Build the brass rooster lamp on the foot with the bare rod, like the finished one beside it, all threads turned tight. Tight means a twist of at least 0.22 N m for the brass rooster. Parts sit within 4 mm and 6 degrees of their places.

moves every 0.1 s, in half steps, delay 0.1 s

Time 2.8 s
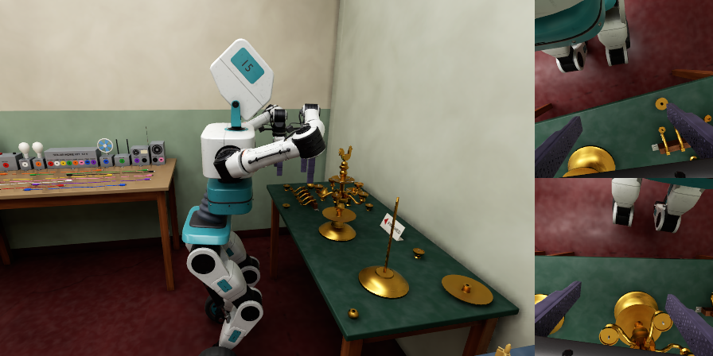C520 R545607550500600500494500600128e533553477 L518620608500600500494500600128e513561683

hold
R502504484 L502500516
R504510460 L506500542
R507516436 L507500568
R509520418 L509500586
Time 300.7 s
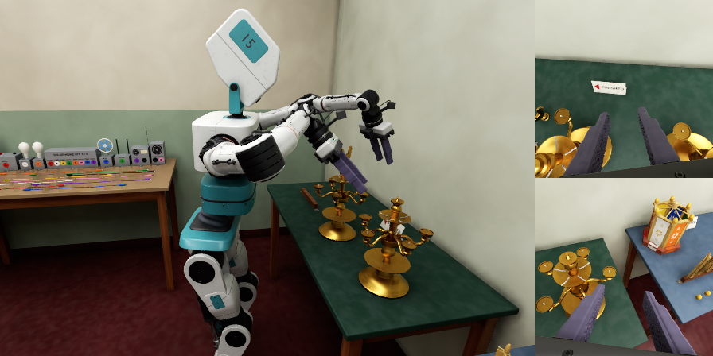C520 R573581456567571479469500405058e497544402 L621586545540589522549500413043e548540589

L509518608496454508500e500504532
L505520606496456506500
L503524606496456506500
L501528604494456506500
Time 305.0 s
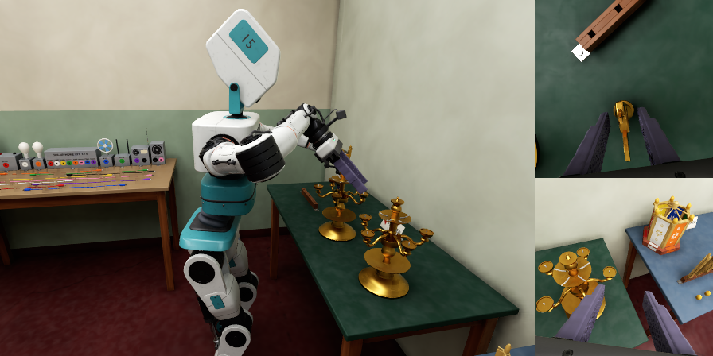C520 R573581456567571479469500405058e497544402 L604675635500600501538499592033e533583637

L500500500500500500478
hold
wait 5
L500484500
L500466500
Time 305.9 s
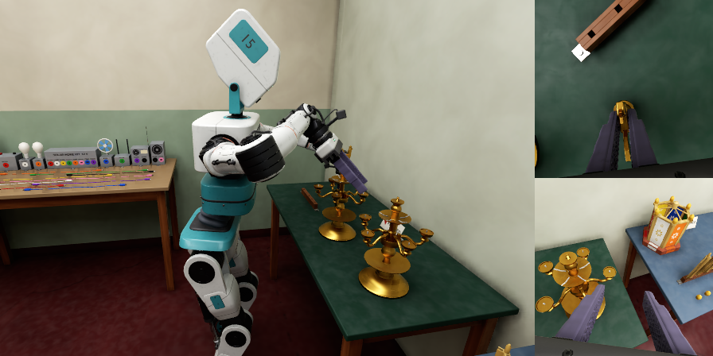C520 R573581456567571479469500405058e497544402 L604675635500600501538499592013e533582638

L500440496498494500500
L498422494498484500500
L498408486500470500500
L498404480500456502500e494454514
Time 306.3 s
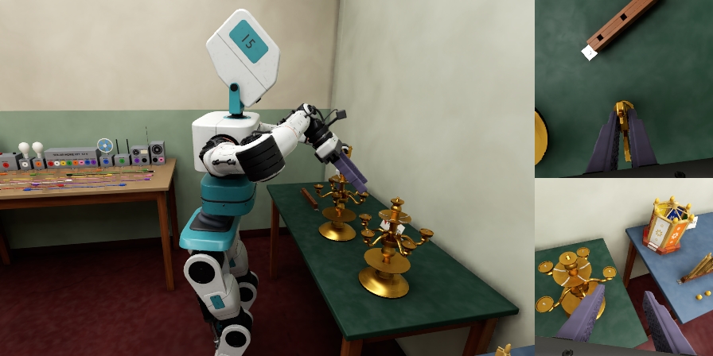C520 R573581456567571479469500405058e497544402 L604662634501600500530500595013e531576643

L496402474500444502500
L494404470500436502500
L492406468500432500500
L494406466500432500500
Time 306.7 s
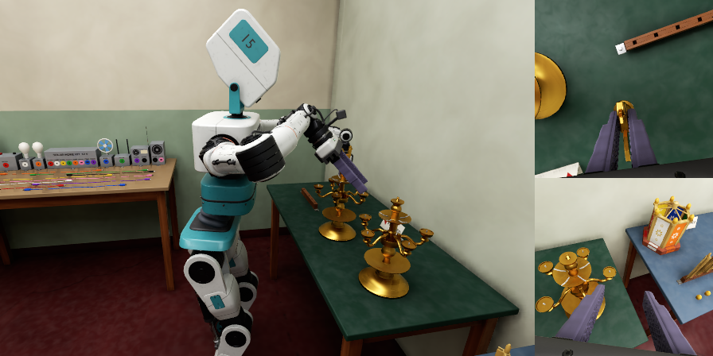C520 R573581456567571479469500405058e497544402 L603641628500600501487499599013e530567645

L494404466498434500500
L492404464498434500500e506460494
L492406466500436502500e504456490
L492406466500438502500
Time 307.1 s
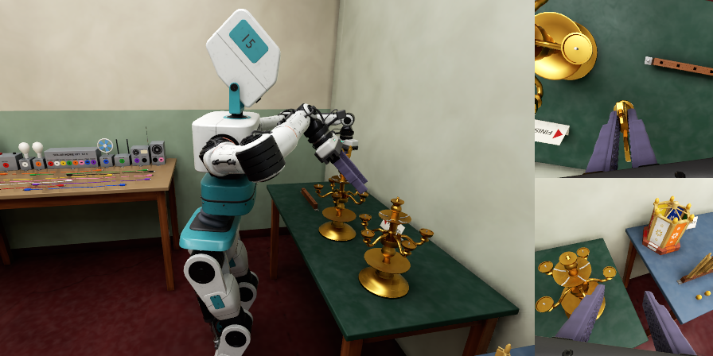C520 R573581456567571479469500405058e497544402 L602620621500600500441500581013e531559643

L492406468500438500500
L492408468500442500500
L494422472500450500500
L496440478500462500500
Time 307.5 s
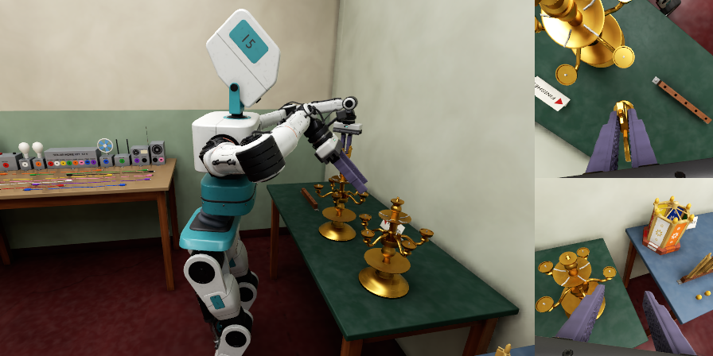C520 R573581456567571479469500405058e497544402 L600600614500600500412500548013e533551640

L498468490500478500500
L500488496
hold
L500500500
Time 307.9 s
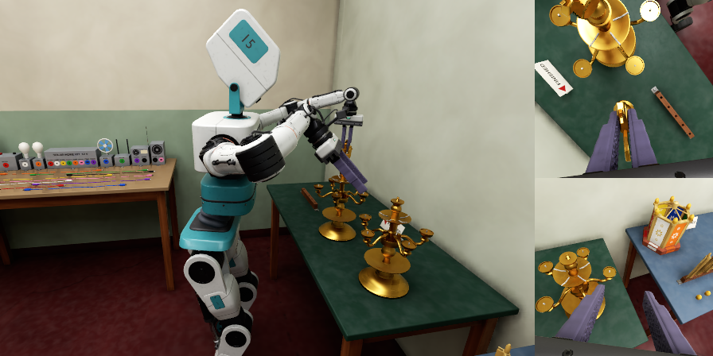C520 R573581456567571479469500405058e497544402 L600594612500600500406500535013e533550638

hold
hold
B501500497
B504500487
B509500472
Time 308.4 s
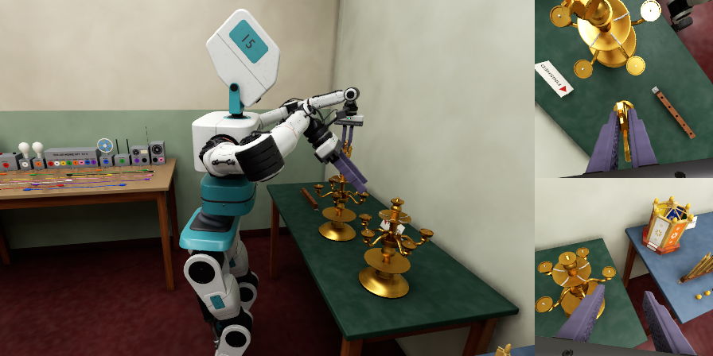C520 R572580454567571477468500405058e496544402 L601594610500600500407500537013e536550637

R500502496 L502498496 B514499458
B518499447
L502498496 B521499438
B522499431
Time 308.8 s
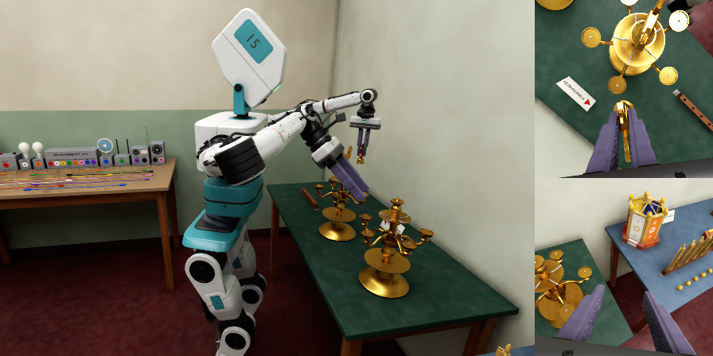C520 R566581436563571468454500411058e483544396 L619594585500600500414500551013e558550623

L500500498 B523498427
R498500498 B524498427
B523499431
B520499437
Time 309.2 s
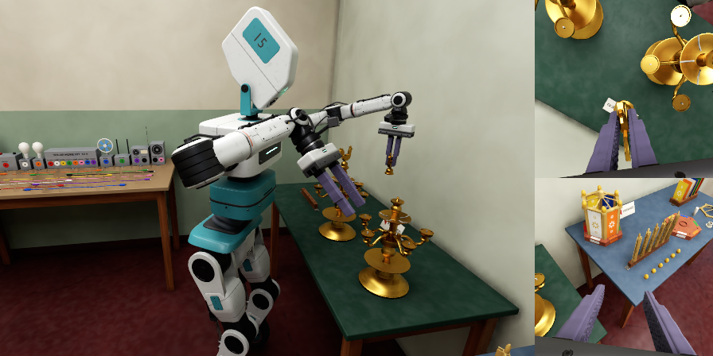C520 R553581413554571455436501423058e462544392 L637594546500600501427499568013e586550596

B517499446
L498496502 B514499457
B510500471
R502498502 L500498504 B505500485
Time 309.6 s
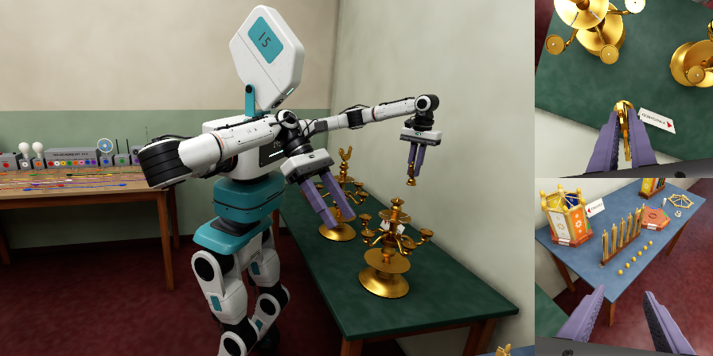C520 R542581400548571448426501433058e450544392 L644594521500600501437499577013e600550577

R502498504 L500498506
hold
hold
hold
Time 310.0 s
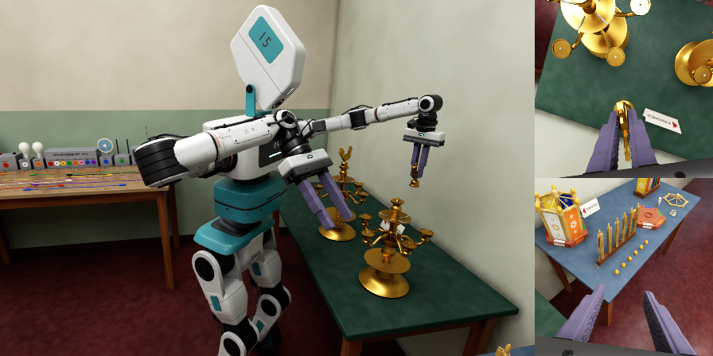C520 R542581400547571447425500433058e450544392 L644594521500600500437500578013e600550577

L498498496500498500500
L484492478500488500500
L466486454500476500500
L453480434500466500500
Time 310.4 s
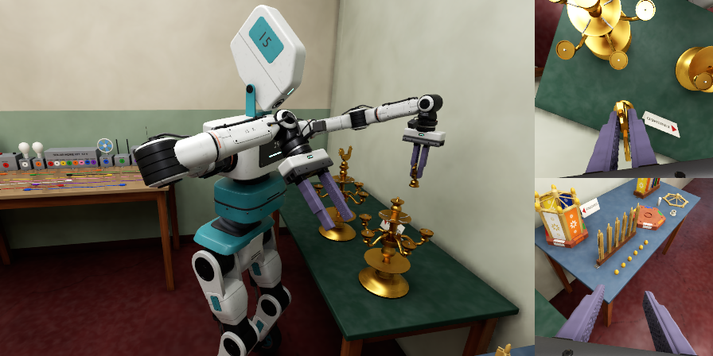C520 R542581400547571447425500433058e450544392 L640593516500600500430500572013e600549575

L445476422500460500500e496470458
L443476418500458500500e492462452
L443476418500456500500e492470444
L443478420500456500500e488472446
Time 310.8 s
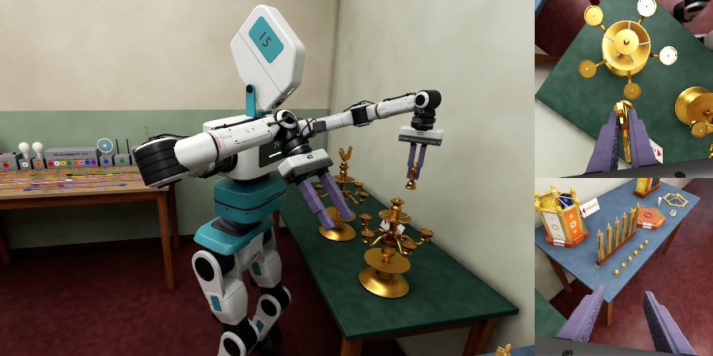C520 R542581400547571447425500433058e450544392 L628588498500600501412500547013e600543564

L445476422498458500500e484466446
L455480436498464500500e484470454
L466486454500474500500e486476464
L482492476500486500500e492488480
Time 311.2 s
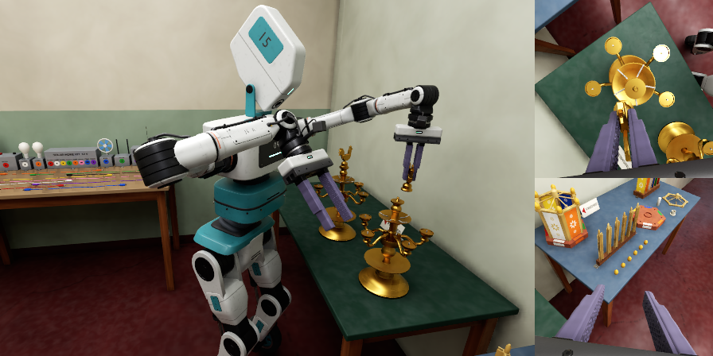C520 R542581400547571447425500433058e450544392 L618584484500600501402500522013e596537553

L494496492e496494496
hold
hold
hold
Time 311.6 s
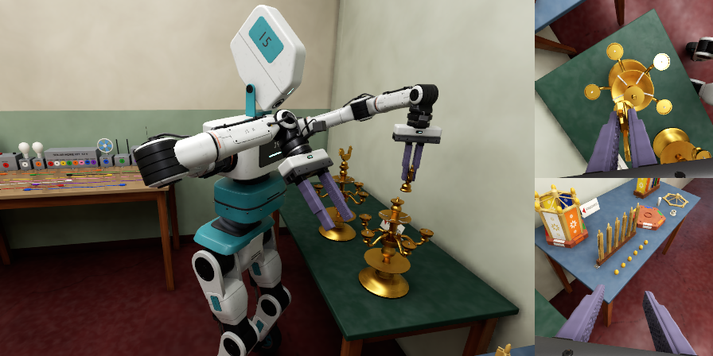C520 R542581400547571447425500433058e450544392 L617584483500600500402500520013e596536552

hold
L484502496
L468508490
L468514490
L478516494
